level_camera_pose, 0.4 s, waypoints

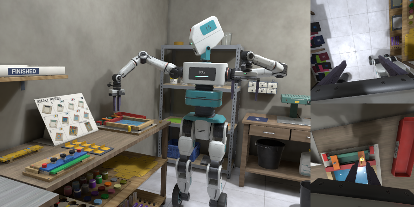R -303 379 2046, 0 100 -1, 67 1 75, 30. L 560 196 1584, 0 100 0, -91 0 40, 128. Base. Camera 1275, 0 15 99, 100 -3 0
R424595761500600499567501575030 L640549646500600500409500540128 B500500500

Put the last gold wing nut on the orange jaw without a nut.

R432594758500600499511500599036
